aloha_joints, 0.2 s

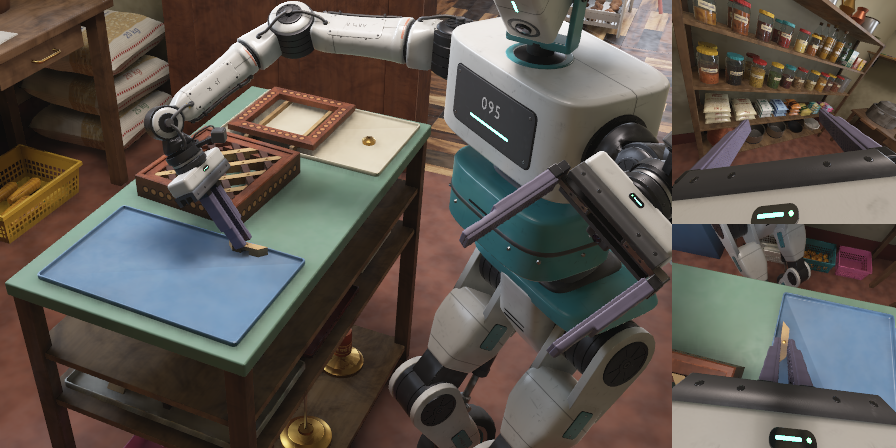R joints 91 48 -117 63 -49 85 -126, 451 -314 33, -37 40 -84, 74 67 -1, 13. L joints 15 64 46 138 66 -93 -124, 425 424 440, 95 8 -29, 20 -88 44, 128. Torso joints 307. Base. Camera 885 931 967, -38 -73 -57, -89 45 1
[0.262, 1.109, 0.806, 2.416, 1.157, -1.623, -2.172, 1.00, 1.584, 0.837, -2.042, 1.107, -0.849, 1.489, -2.204, 0.10, 0.307, 0.000, 0.000, 0.000]

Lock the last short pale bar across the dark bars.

[0.262, 1.108, 0.807, 2.416, 1.158, -1.623, -2.172, 1.00, 1.610, 0.849, -2.036, 1.127, -0.852, 1.508, -2.185, 0.00, 0.307, 0.000, 0.000, 0.000]
